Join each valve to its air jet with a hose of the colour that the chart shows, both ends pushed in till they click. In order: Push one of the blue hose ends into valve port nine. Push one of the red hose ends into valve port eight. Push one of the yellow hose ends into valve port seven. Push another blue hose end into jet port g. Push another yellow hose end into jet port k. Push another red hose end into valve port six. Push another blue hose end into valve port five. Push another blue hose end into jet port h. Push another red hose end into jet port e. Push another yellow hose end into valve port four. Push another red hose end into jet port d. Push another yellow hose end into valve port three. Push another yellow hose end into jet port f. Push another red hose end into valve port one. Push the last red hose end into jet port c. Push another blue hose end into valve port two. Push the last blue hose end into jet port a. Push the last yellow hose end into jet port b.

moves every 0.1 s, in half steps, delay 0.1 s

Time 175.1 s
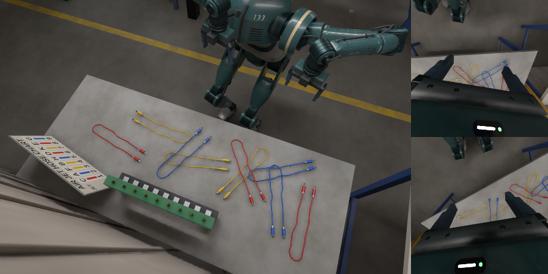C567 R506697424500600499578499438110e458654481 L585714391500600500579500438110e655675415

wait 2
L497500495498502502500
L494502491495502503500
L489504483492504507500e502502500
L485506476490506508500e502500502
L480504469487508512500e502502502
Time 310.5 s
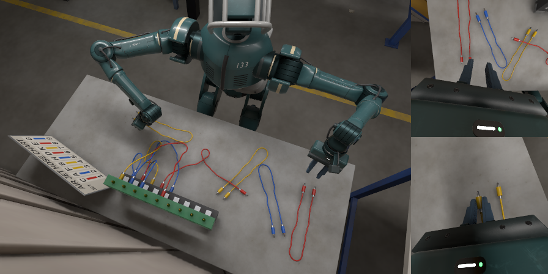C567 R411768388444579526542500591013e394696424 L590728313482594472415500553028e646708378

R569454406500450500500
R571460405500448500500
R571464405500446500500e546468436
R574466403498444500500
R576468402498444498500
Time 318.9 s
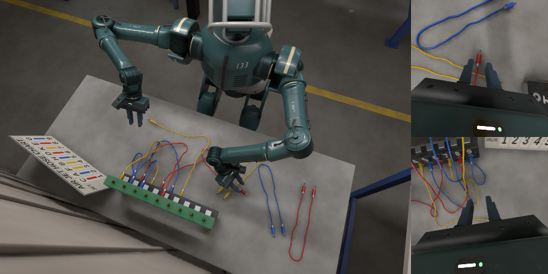C567 R419734368489590458403500526028e391694458 L530775312548581467443500418028e570697329

R405484584511494498500
R414486578511494498500
R425486566511496498500 L500500498
R445490548
R465494531504498499500
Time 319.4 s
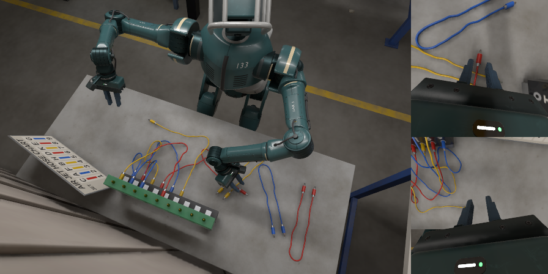C567 R396730389493594465402501521028e395706478 L530775312548581466443500418028e570697329

R482498517
hold
R498500500
hold
hold
L504506499
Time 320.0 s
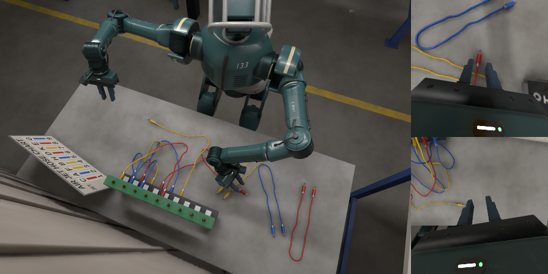C567 R391729393494594467402501520028e397707480 L530775312548581466443500418028e570697329

L509512496502500502500
L514520491503500505500
L517524489505500507500
L515526489503500507500
L512528490503500505500
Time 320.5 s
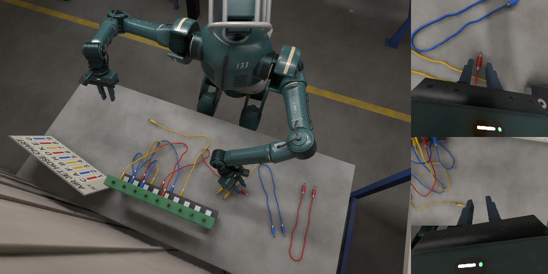C567 R391729393494594467402501520028e397707480 L532779310546583468443500418028e574698329

L509524494
L505516497
L502508498
hold
hold
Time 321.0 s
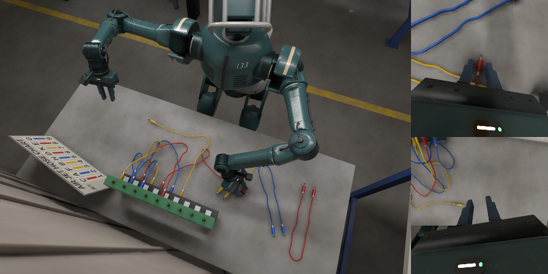C567 R391729393494594467402501520028e397707480 L534784309544584469443500418028e576701329

hold
L500500500500500500472
hold
hold
hold
hold
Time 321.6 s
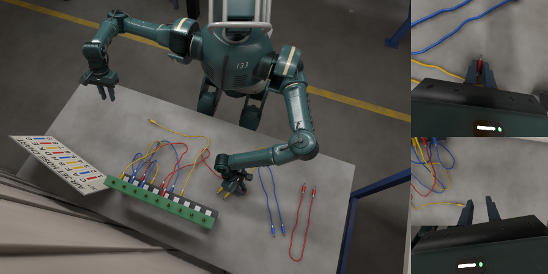C567 R391729393494594467402501520028e397707480 L535784309544584469443500418013e576701329

hold
L496490501
L492474500
L477448501500502500500
L460416504498508500500
L436406505498524498500
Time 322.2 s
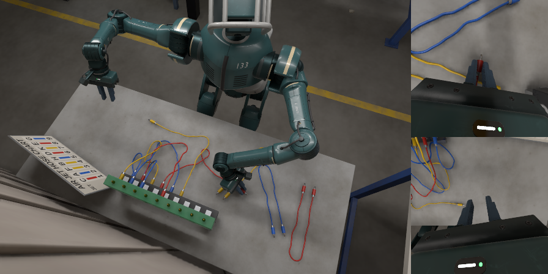C567 R391729393494594467402501520028e397707480 L532778309544585469442500418013e575698329

L411414504499544496500e453448509
L393432502499564496500e447454511
L383446502496576497500e450464512
L376454505496582497500e454472513
L374458504496584497500
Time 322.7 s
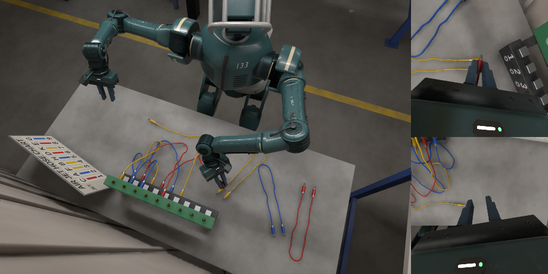C567 R391729393494594467402501520028e397707480 L508758309527583451412500452013e564686331

L371462501496586499500
L370466497494586499500
L385476482496572499500
L410490463498550502500
L440500453498528502500
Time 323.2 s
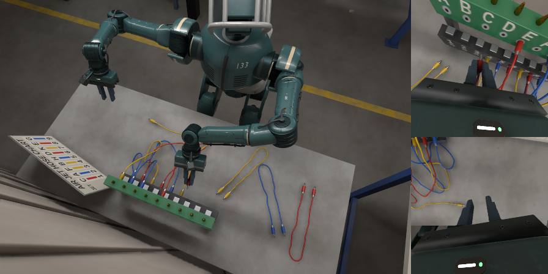C567 R391729393494594467402501520028e397707480 L475748309486581443403501525012e554684334

L470504459498512502500
L489506473
L497504487
hold
hold
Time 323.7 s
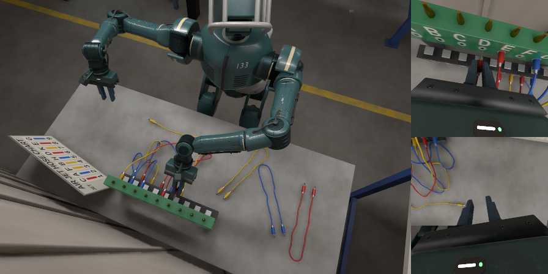C567 R391729393494594467402501520028e397707480 L466749300478581445407500537012e551687334

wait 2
L500500498
L499500494
L496500489
L494500489
L496500489
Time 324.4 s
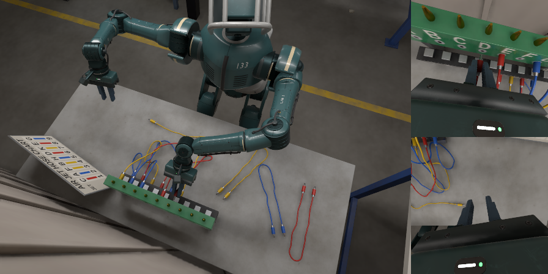C567 R391729393494594467402501520028e397707480 L466749299478581445407500537012e550688334

L496498489
L496498489
L496500491
L496500489
L495498487498500502500
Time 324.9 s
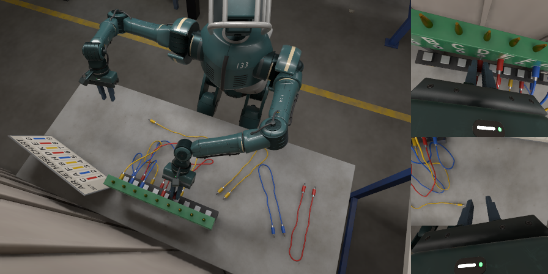C567 R391729393494594467402501520028e397707480 L465749296478581445407500537012e549689334

L495498485
L494498482
L494498482496500501500
L492498480
L493496476
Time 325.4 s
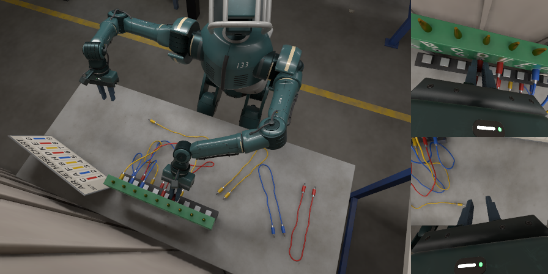C567 R392729393494594467402501520028e397707480 L464749295478581445407500537012e548690334

L491496474
L491496476
L490496469493500503500
L489496465
L497504495500500500500
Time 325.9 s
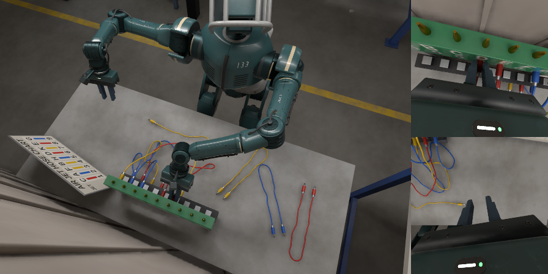C567 R392728394494594467402501520028e397707480 L463749294479581446407501536013e547690335

L498504498
hold
hold
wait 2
L498504500
L500504502
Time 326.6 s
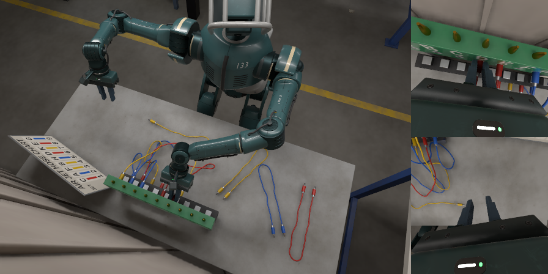C567 R391729393494594467402501520028e397707480 L463749294480581446407501536013e547690335

hold
hold
hold
L500504502502500500516
hold
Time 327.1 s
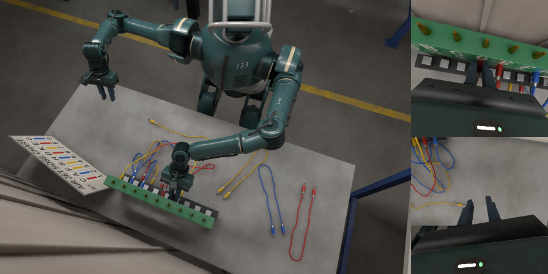C567 R391729393494594467402501520028e397707480 L463749294479581445407501536013e547690334

L500502502
hold
L503494507
L507484516
L522474533500504500500
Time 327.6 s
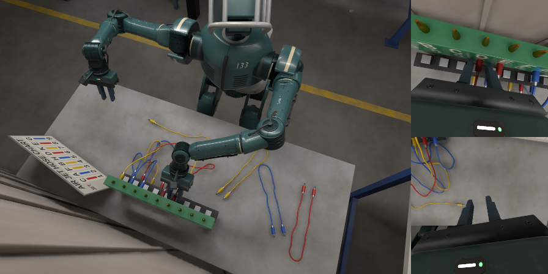C567 R391729393494594467402501520028e397707480 L464749294479582446407500536029e548690334

L542464554500508500500
L565476559500512500500
L585504551500520500500
L598532537500526500500e617500488
L600544529500528500500e620510495
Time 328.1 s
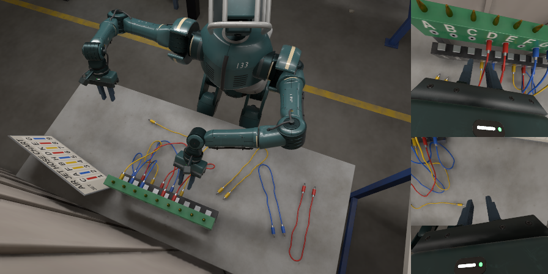C567 R391729393494594467402501520028e397707480 L477744307474581447411500545029e564684332

L599550525500528500500e618520502
L597556523500528500500
L594560522500526500500
L588568521500526500500
L568576514500520500500e573542522
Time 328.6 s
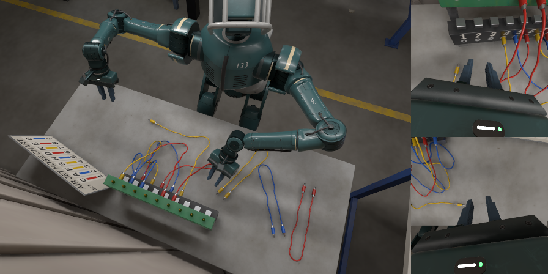C567 R391729393494594467402501520028e397707480 L503757313460580455425500566029e596690333

L536580505500512500500e531542509
L510570500500506500500e505534497
L500550498
L498526498
L498512500
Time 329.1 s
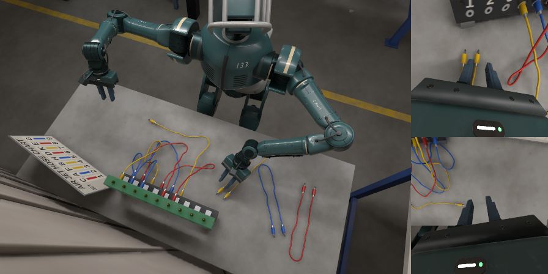C567 R391729393494594467402501520028e397707480 L512775315455579459432500574029e605700335

hold
hold
hold
hold
L495506493
L491512484500498500500
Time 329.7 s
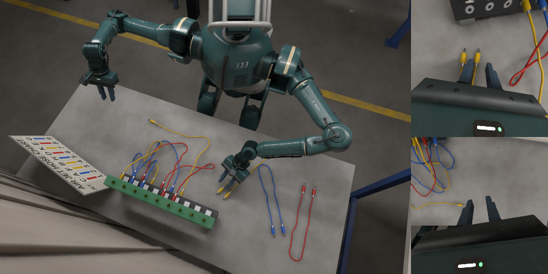C567 R391729393494594467402501520028e397707480 L512776314455579459432500574029e604701335

L486522479500496502500
L484530478
L489530483
L493520492
L498510498
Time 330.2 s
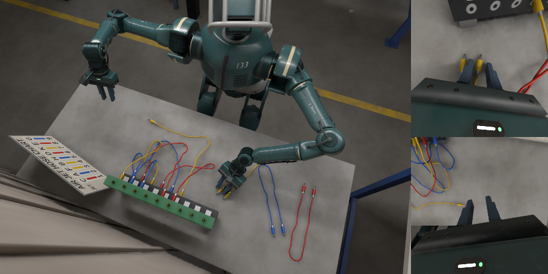C567 R391729393494594467402501520028e397707480 L509783309455579458431499572029e600705333

L500504500
hold
hold
L500500500500500500471
hold
hold
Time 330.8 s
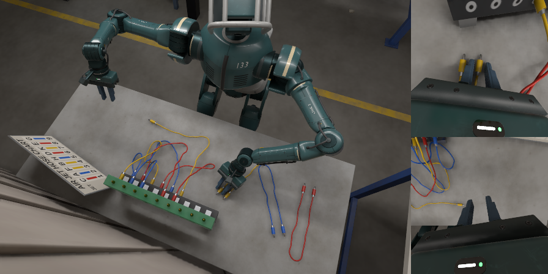C567 R391729393494594467402501520028e397707480 L508783309455579458431499572020e600706333

hold
hold
hold
L499494504500494500500
L499486514500484500500e491494496
L495468536500468500500e475494491
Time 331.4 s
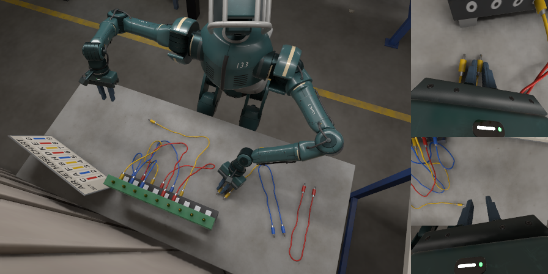C567 R391729393494594467402501520028e397707480 L508783310456579457430499571012e599706333

L490448559500446500500e444498484
L483434570500432500500e408496479
Re500496502 L475428568498428500500e382492479
L459442540498450500500
L433464490500486500500
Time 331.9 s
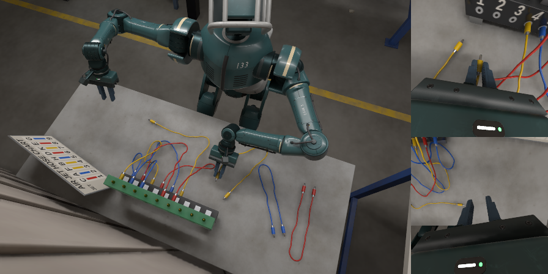C567 R391729393494594467402501520028e397707480 L505769324481579441405500530012e582704329

L421490447500512500500
L421512428500524500500
L429526428500522500500e475508501
L444536435500514500500
L459534451
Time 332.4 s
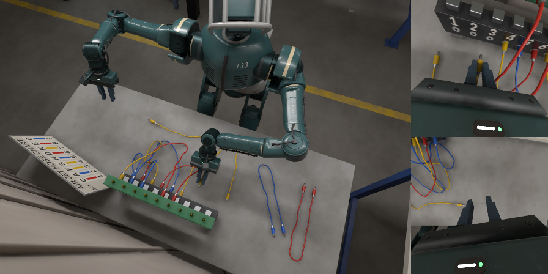C567 R391729393494594467402501520028e397707480 L487768312480579442406501534013e568705329

L474526466
L488514481498502502500
hold
L498502498
hold
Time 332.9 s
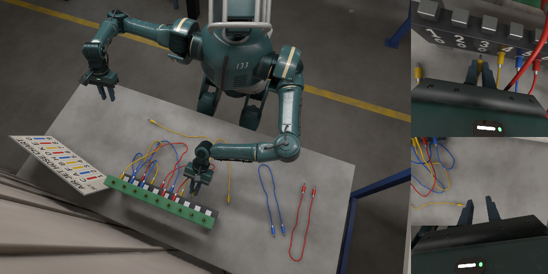C567 R391729393494594467402501520028e397707480 L481774305477579442407500537013e564708329

hold
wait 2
L497498495
L496496491
L496496489
L496498489
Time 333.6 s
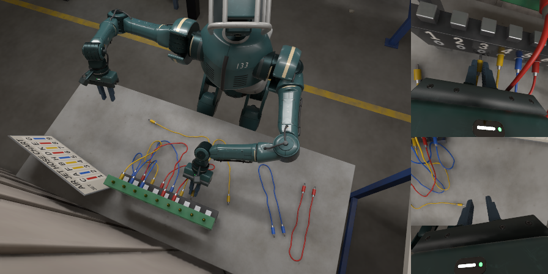C567 R391729393494594467402501520028e397707480 L480774303477579442407500537013e563708329

L496500489
L496500489
L496500489
L495500485498500502500
L493500484
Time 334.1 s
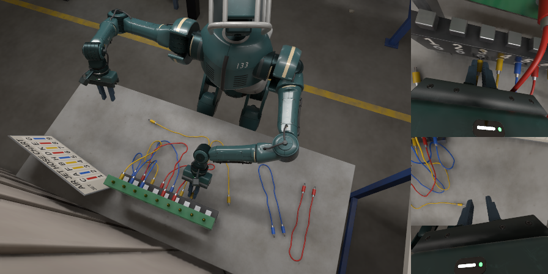C567 R391729393494594467402501520028e397707480 L479773301477579443407500537013e563708329

L494498482
L494498482
L492498478496500501500
L491498476
L489498473493500503500
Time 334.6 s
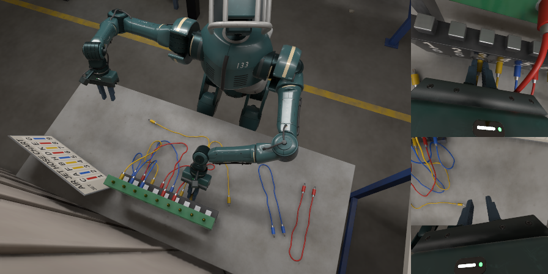C567 R392729393494594467402501520028e397707480 L478773299478579443407500537013e562709330

L489498473
L488498469
L487496465
L498504498500500500500
hold
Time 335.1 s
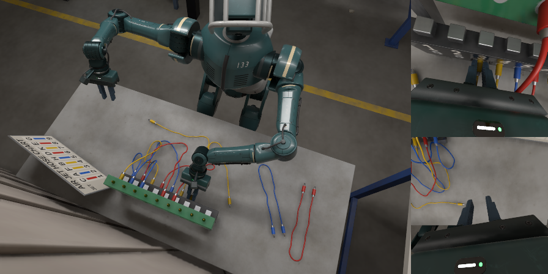C567 R392728394494594467402501520028e397707480 L478773299478579443407501537012e561709330

hold
hold
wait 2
L498504500
L500504502
hold
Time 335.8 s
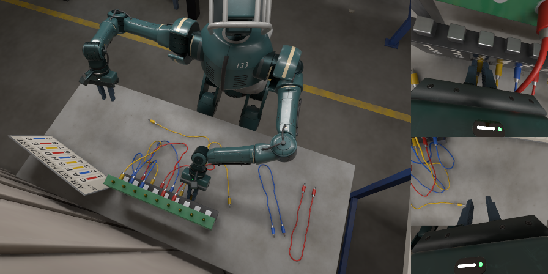C567 R391729393494594467402501520028e397707480 L478773299478579443407501537012e561709330

hold
L500504502502500500516
hold
hold
hold
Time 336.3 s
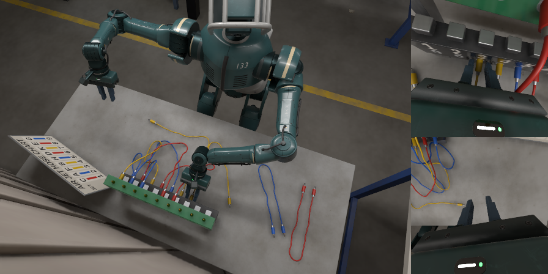C567 R391729393494594467402501520028e397707480 L478774299478579443407501537028e562709330

L502498502
L504490511
L508476522
L514450540
L521426554e521452498
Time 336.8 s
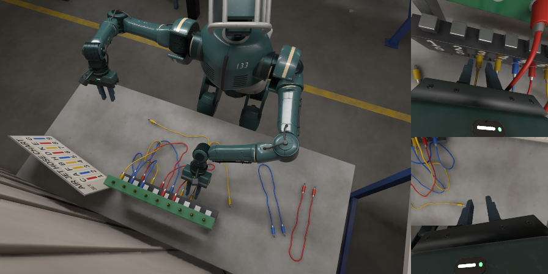C567 R391729393494594467402501520028e397707480 L479770302478579443407501537028e563708329

L529412555500498500500
L537416547500494500500
L566448524498480502500
L594486499495468503500
L606520481493464503500
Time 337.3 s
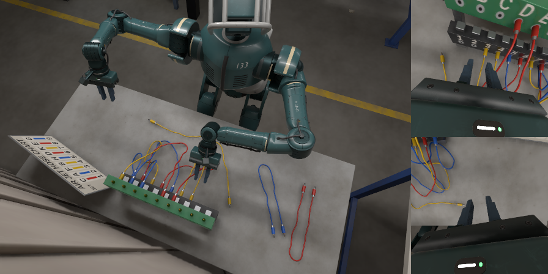C567 R391729393494594467402501520028e397707480 L492752313482578440404500528028e571697329

L604542471494464501500e557518502
L594558469494466501500e546526504
L580566470494470501500e536534504
Re500502498 L554576475496480499500e520538502
L526574481498490500500
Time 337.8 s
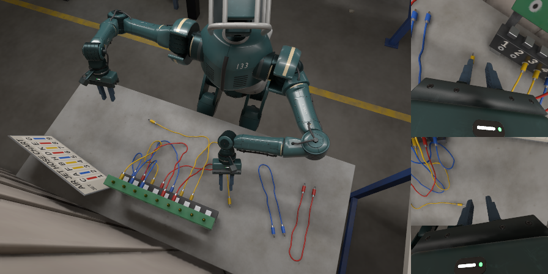C567 R391729393494594467402501520028e396708480 L516765306501574433400500498028e585703329

L508558489
L501536494
L498516498
hold
L500500500
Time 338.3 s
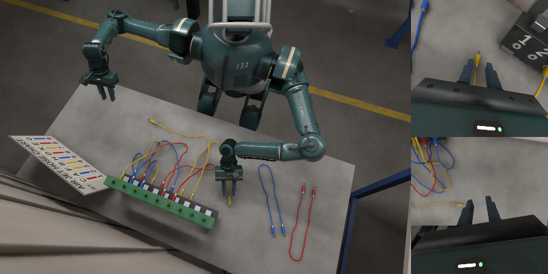C567 R391729393494594467402501520028e396707480 L518776303503574432400500496028e585709330

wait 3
L502506492
L503512484
L505524477498498500500
L505530475
L504528480
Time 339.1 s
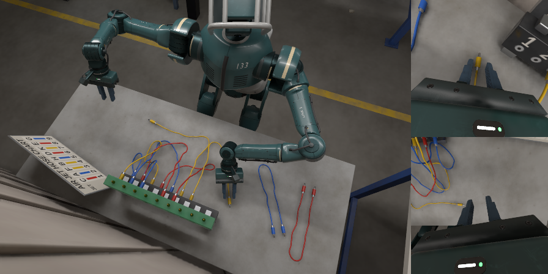C567 R391729393494594467402501520028e396707480 L519779300503573432400500495028e586711330

L502520488
L501512496
hold
L500500500
hold
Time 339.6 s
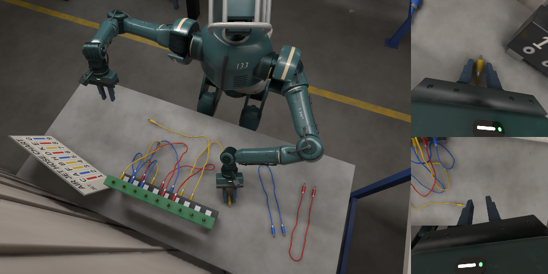C567 R391729393494594467402501520028e396707480 L519784298503573432400500495028e585713330

L500500500500500500472
hold
hold
hold
hold
hold
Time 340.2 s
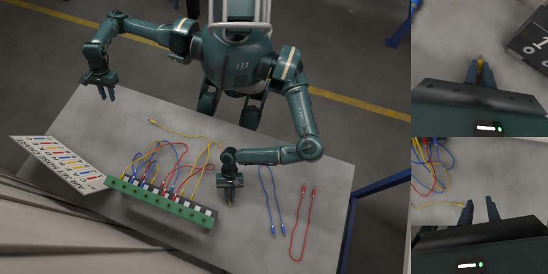C567 R391729393494594467402501520028e396707480 L519784298503573432400500495013e585713330

L498496500
L494484501
L487464503e491474496
L474430509
L458404514
L436400521500506500500
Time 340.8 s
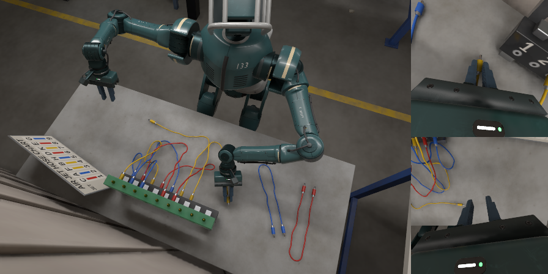C567 R391729393494594467402501520028e396707480 L516776298503573432400500495013e584709329

L419412526500512500500
L404426529500516500500
L393438531500520500500e422464504
L387450533498522500500
L386458535498522500500
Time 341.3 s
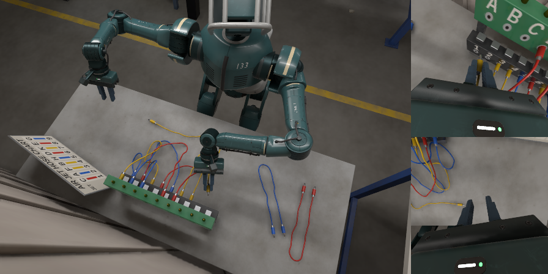C567 R391729393494594467402501520028e396707480 L494753305495573432400500507013e568698329

L383470539500524500500
L380480538500524500500
L377490531500524500500
L381496520500524502500
L402504492498518502500
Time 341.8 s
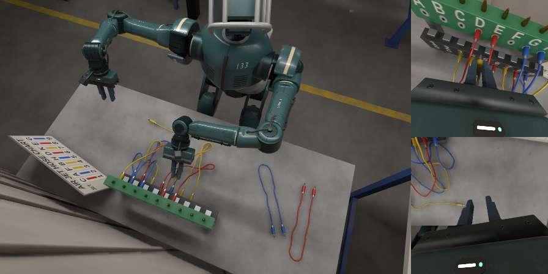C567 R391729393494594467402501520028e396707480 L462746315482573435404501528013e544696335

L428512462498510502500
L458512454500506502500
L481508465
L496504481
hold
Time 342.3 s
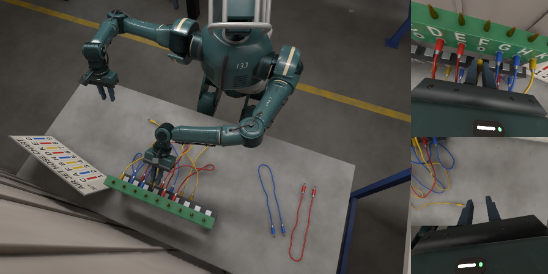C567 R391729393494594467402501520028e396707480 L445748308475573437407500537013e533700340

hold
L500500498
hold
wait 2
L500500498
L499500494
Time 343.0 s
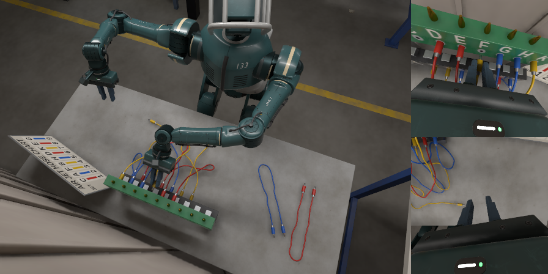C567 R391729393494594467402501520028e396707480 L445749308474573437407500537013e533700340

L498500489
L496500489
L494500489
L494500489498500500500
L496500491
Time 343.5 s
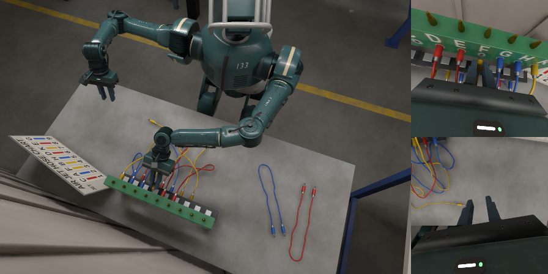C567 R391729393494594467402501520028e396707480 L444749305475573437407500537013e532701341

L497498487
L495498485
L495498483498500502500
L495498483496500501500
L494498480
